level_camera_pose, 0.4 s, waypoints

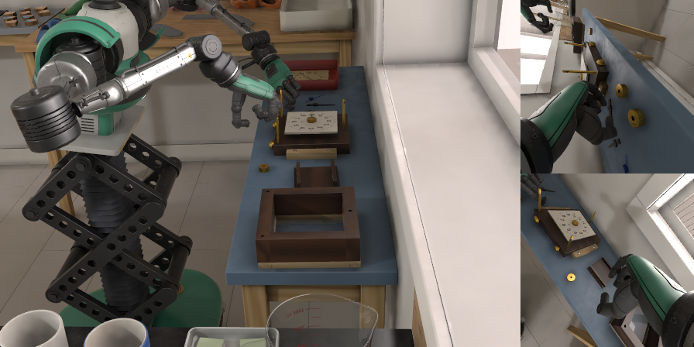R -42 559 1273, 1 100 0, 94 0 35, 20, tips 16 23 106, 17 71 108, 6 44 74, -10 40 66, -21 39 60. L 54 683 1677, 62 78 -5, 8 0 100, 12, tips 18 -28 107, 18 -66 108, 6 -43 74, -10 -40 66, -21 -39 59. Base. Camera 1552, -3 47 88, 100 7 0
R489640568501600500594500535020t500500500i500500500m500500500r500500500l500500500 L514671669562578495508500600012t500500500i500500500m500500500r500500500l500500500 B500500500

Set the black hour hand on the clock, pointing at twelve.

R489640568500600500594500535020i500501500m500500499r499500500l501500500 L517668669523597499503500600013
